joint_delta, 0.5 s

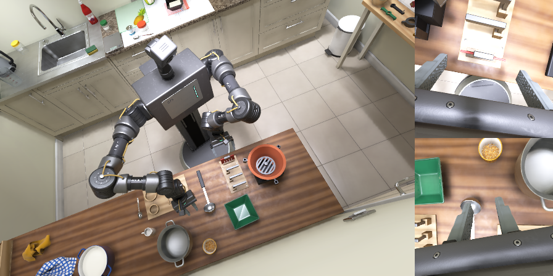R joints 113 39 -123 113 -60 -15 -16, 578 -300 238, 42 -4 -91, -7 -100 1, 36. L joints 100 -10 -123 133 -72 -37 36, 383 40 136, 41 -12 -90, -27 -96 0, 110. Torso joints 797. Base. Camera 833 -136 1348, -43 11 -89, 56 81 -18

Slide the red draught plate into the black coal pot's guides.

R501501500501500500501500 L434529478420534463393500 B500500500
